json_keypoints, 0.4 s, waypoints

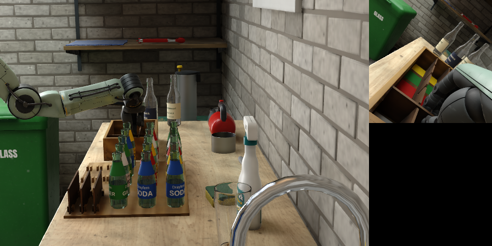R 570 -401 971, 16 4 -99, 93 31 17, 0, tips 19 48 148, 30 66 150, 8 66 149, -13 52 67. Base. Camera -1303 -1178 1466, 93 29 -22, 29 -96 -1
{"arm": {"points": [550.5, -406.3, 1089.7, 560.4, -404.3, 969.8, 579.1, -398.0, 973.1], "thumb": [18.7, 48.1, 148.4], "index": [30.1, 65.6, 149.7], "middle": [8.5, 65.8, 149.4], "ring": [-13.5, 52.1, 67.3]}, "base": [0.0, 0.0, 0.000]}

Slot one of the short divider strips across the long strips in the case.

{"arm": {"points": [550.6, -406.4, 1091.8, 560.5, -404.4, 971.8, 579.1, -398.2, 975.1], "thumb": [18.7, 47.0, 148.4], "index": [30.2, 66.6, 149.6], "middle": [8.4, 66.8, 149.5], "ring": [-13.5, 52.2, 67.3]}}
